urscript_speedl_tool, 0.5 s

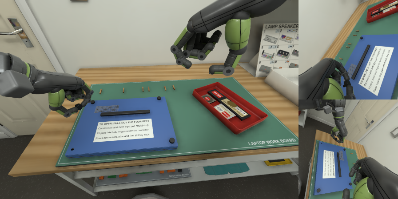R 96 121 209, 0 100 0, -88 0 47, 18, tips 17 24 106, 17 70 108, 7 44 74, -10 40 66, -21 39 59. L -198 257 235, 0 100 -1, -48 0 -88, 4, tips 19 -33 106, 19 -59 108, 6 -45 62, -10 -43 56, -22 -42 51. Base. Head -7 43. Camera 1202, 0 68 73, 100 0 0

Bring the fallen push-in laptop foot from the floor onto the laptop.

speedl(in_tool([0.000, -0.001, 0.000, 0.00, 0.00, 0.00]), a=5) # right
rq_move(208) # right
set_thumb([0.000, 0.000, 0.000]) # right
set_index([0.000, 0.000, 0.000]) # right
set_middle([0.000, 0.000, 0.000]) # right
set_ring([0.000, 0.000, 0.000]) # right
set_little([0.000, 0.000, 0.000]) # right
speedl(in_tool([-0.035, -0.073, 0.000, 0.00, 0.00, -0.03]), a=5) # left
rq_move(255) # left
set_thumb([0.000, 0.000, 0.000]) # left
set_index([0.000, 0.000, 0.000]) # left
set_middle([0.000, 0.000, 0.000]) # left
set_ring([0.000, 0.000, 0.000]) # left
set_little([0.000, 0.000, 0.000]) # left
set_base([0.000, 0.000, 0.000])
set_head([0.00, 0.00])
